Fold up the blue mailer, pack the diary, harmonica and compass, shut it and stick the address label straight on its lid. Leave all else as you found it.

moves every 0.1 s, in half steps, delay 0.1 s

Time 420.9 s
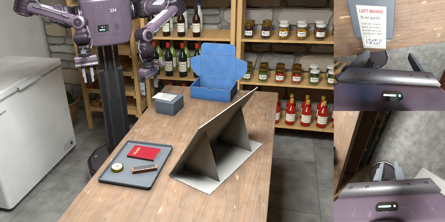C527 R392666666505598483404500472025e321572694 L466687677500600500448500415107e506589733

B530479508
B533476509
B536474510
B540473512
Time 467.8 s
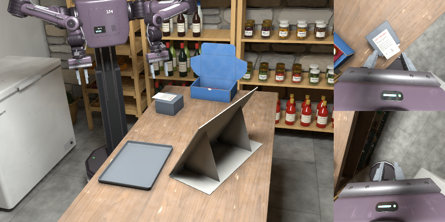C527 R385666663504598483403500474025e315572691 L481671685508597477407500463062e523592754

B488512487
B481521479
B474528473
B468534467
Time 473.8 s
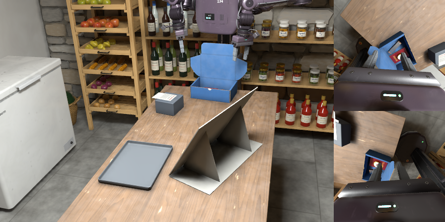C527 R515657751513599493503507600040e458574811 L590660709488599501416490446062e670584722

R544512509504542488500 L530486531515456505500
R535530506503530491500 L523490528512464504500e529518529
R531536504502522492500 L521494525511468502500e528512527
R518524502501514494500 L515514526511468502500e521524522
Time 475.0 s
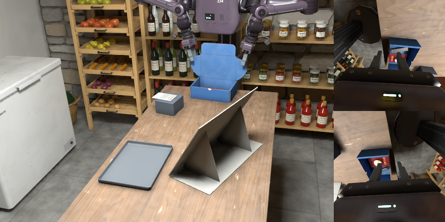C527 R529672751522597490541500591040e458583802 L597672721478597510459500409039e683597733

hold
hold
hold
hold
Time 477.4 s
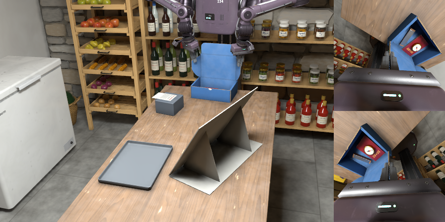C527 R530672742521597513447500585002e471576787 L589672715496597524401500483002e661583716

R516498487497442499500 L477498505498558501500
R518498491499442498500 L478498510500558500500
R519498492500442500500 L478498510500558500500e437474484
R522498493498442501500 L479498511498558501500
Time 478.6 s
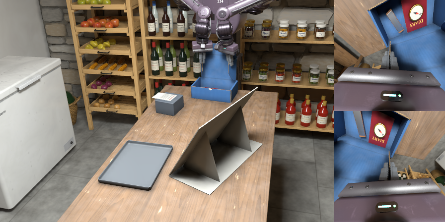C527 R540672736499597524400500497013e498566772 L579672719519597515437500577002e633572709

R499500503500500500529
hold
hold
hold
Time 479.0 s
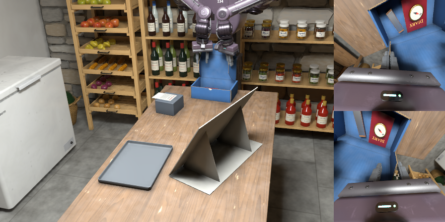C527 R540672736499597525400500496043e499566772 L579672719519597515436500577002e633572709

hold
hold
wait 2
R497494502499506498500
R484468498496528498500
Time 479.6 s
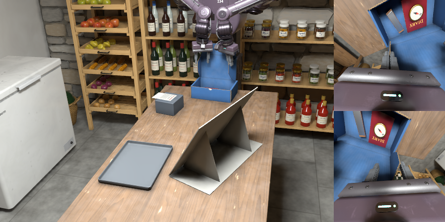C527 R540672736499597525400500497056e499566772 L579672719519597515436500577002e633572709

R470444498490546495500
R463448505472530483500
R462464515455502475500
R468478521446484473500
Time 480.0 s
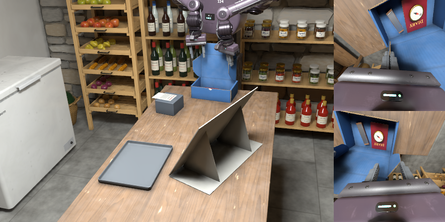C527 R534662736512599508402511518056e484564782 L579672719518597515436500577002e633572709

R477486523446474473500 L501498504
R483492521448470475500e414538621
R484494520447470477500
R486498519447470477500
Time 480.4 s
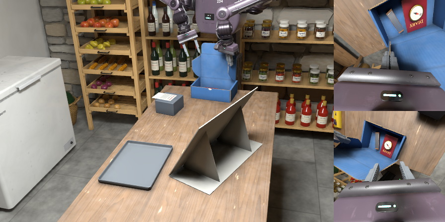C527 R529660740533591473406532490056e461569809 L579672719518597515436500577002e633572709

R487502520449470476500e448600632
R487506520448468475500e469614628
R489510519447468477500e487602616
R490514518447470477500e503578589
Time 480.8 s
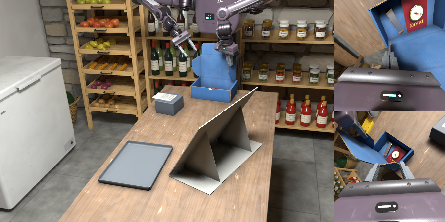C527 R526660744557567452419537455056e450589837 L579672719518597515436500577002e633572709

R493516519447470477500e508552557
R495520518445468478500e505540526 Le494502499
R495524518444470477500
R500526519446470476500
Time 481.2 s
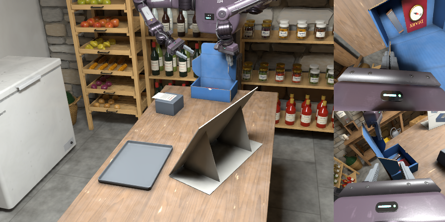C527 R524664748577534447438524425056e452602852 L579672719519597515436500577002e633572709

R509528518449470476500e493546442
R533530507459476481500e497556430
R558530493470484486500
R562518486483492492500
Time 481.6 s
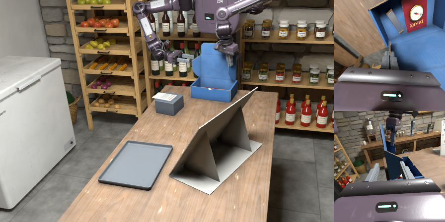C527 R528671750590504457457503410056e451612841 L578672719519597515436500577002e633572709

R556506483
R548498483500500500500
R547496484500500500460
R548498483500500500460
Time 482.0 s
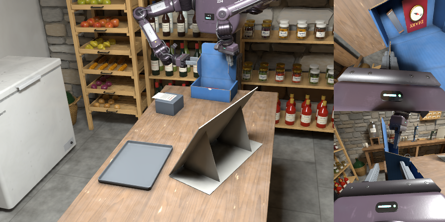C527 R539673746591500459459500409056e451619831 L579672719519597515436500577002e633572709

R546498482500500500460
R529498490500500500460
R513498501500500500463
R504500507
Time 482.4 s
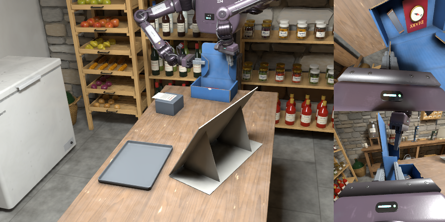C527 R547673743591500459459500409017e453622825 L579672719519597515436500577002e633572709

R503500505
hold
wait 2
L501498502500500500528
hold
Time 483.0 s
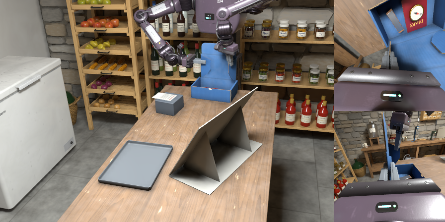C527 R547673743591499458458500409006e453622826 L579672719519597515436500577002e633572709

hold
hold
hold
L501500502
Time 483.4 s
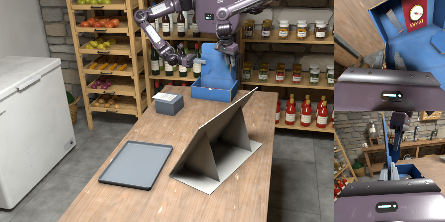C527 R547673743591499458458500409006e453622826 L579672719519597515436500577030e633572709

hold
hold
L504484495501488502500
L509460485502466503500
L523450480505456511500e578498521
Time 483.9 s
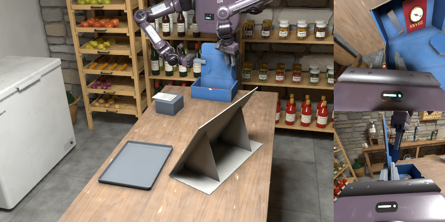C527 R547673743591499458458500409006e453622826 L579669718517597517431499572030e634572709

R502500503501498502500 L544462483512462526500
L558480491517472537500
L562494496520482545500
R503500501 L550506500517486548500
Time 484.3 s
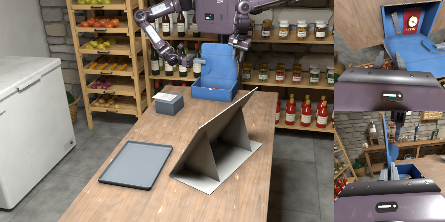C527 R547673744591499459459500409006e453622826 L588662714490595528417477551030e660578717

L537516505517488548500
L520526508517488548470
L502534511519488547500
L494538513519488547500e534538552
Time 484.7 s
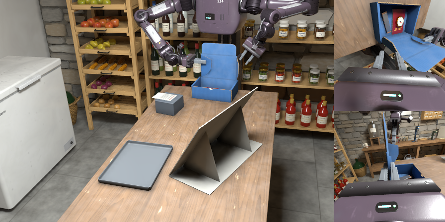C527 R548673744591500459459500409006e453622826 L595667715454580538429441537030e683599734

L488540515519486547500e523518542
L483532511514488536500e509504521
L474514505e496496491
L465500501501500504500e487490477
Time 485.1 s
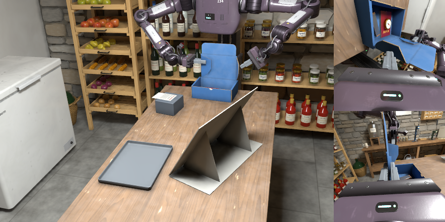C527 R547673744591500459459500409006e453622825 L592674717430558542447418523000e689604743

L464498500498500501500
L466498496
L467498493
R498500497506500498500 L471504488
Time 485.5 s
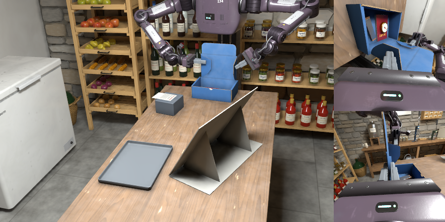C527 R547673743591500459459500409006e453622825 L585674716429557542448418524000e686603738

R493500486519500492500 L480510480
R489502479528498489500 L485516474
R489504476532498486500 L487518473
R490506478532500486500 L487520477
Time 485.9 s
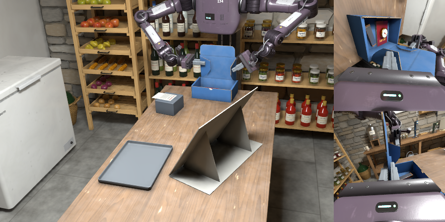C527 R546673739591500459460517410006e453623824 L580677711429557542448418524000e682602732

R491508479531500485500 L490522480
R491510479531500485500 L490524480
R490512480531500485500e507512481 L491528482
R490514480531500485500 L492528484
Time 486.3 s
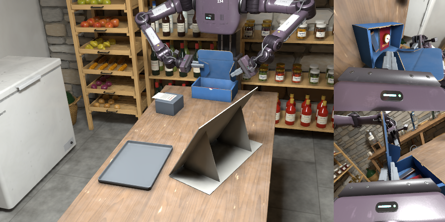C527 R543675734591500459463542417006e454625822 L578682706429557542448418524000e677601726

R490516480531500485500 L491530487
R491516482531500485500 L492530488
R492518484531500485500 L495532492
R493518486531500485500 L505504485498500494500
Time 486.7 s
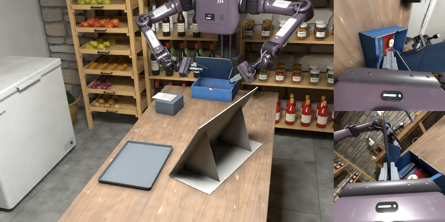C527 R541679729591500459468564430006e456628819 L576690702429557542448418524000e672603721

R491520487531500485500 L524454467495502484500
R493516490524502489500 L526414464491504475500
L510400475489504469500
L485402491490504466500
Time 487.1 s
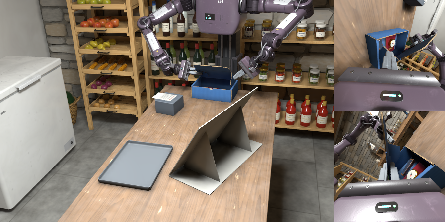C527 R540682726591501459474578444006e458632817 L580679695438568540438427528000e672599721

R498500504501500497500 L457412507493506464500
L432434520496508464500
L414456533498508468500
L405474541500508471500
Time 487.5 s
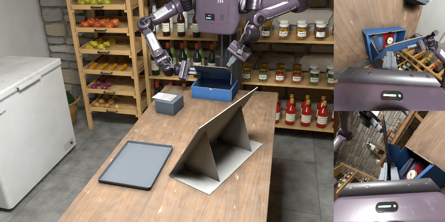C527 R540683726591500459474579444006e458632817 L569662697460583538423447535000e662590715

L403486545502508475500
L405504545505506478500
L409526543505504485500
L432538528502502492500e410508487
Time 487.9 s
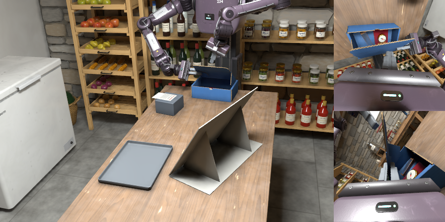C527 R540683726591500459475579444006e458632817 L548662706478588542416461538000e636584706

L465536501
L488534486
L498538487
L497540488
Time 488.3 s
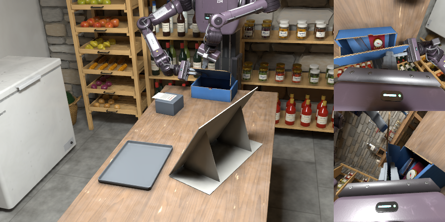C527 R539683726591501458474579445006e458632817 L540670707480588543415463538000e623586704

L497540488
L495540489
L496540491
L503540501
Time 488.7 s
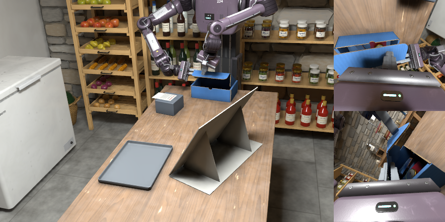C527 R539684726591501458474580446006e458632817 L539678704480588543415462538000e620590703

L510536512
L519532521
L525528527
L529524529
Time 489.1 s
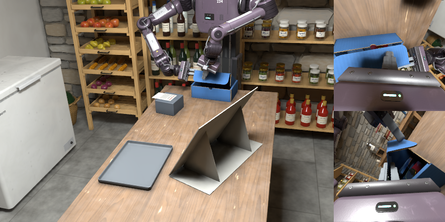C527 R539684726591501459474580446007e458632817 L541684707480588543415462538000e621593703

L532518531499502498500
R499498496502502496500 L528516525
R495508489512502492500 L514518507
R494516487521502489500 L504522495
